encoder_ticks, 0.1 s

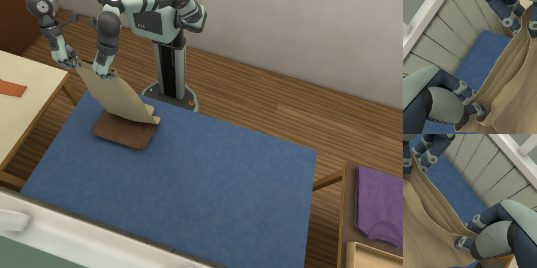R joints 144 20 59 73 65 -44 -38, 529 -101 458, -27 17 -95, 94 25 -22, 0, tips 13 32 104, 18 43 106, 4 43 106, -11 39 102. L joints 146 2 51 64 58 -53 -30, 531 23 462, -27 -6 -96, -94 24 25, 0, tips 13 -31 105, 18 -43 106, 4 -42 106, -11 -39 102. Torso joints 771. Base. Camera 984 474 1175, -42 -6 -91, -30 95 7
3683,2272,2723,2875,2785,1544,1620,0,13,32,104,18,43,106,4,43,106,-11,39,102,3710,2067,2628,2774,2704,1447,1705,0,13,-31,105,18,-43,106,4,-42,106,-11,-39,102,771,0,0,2048

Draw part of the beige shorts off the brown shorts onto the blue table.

3650,2247,2700,2827,2768,1531,1603,0,18,71,80,14,16,90,4,29,98,-11,38,102,3673,2045,2599,2725,2686,1429,1693,0,19,-71,79,15,-18,91,4,-28,98,-11,-39,102,771,0,0,2048
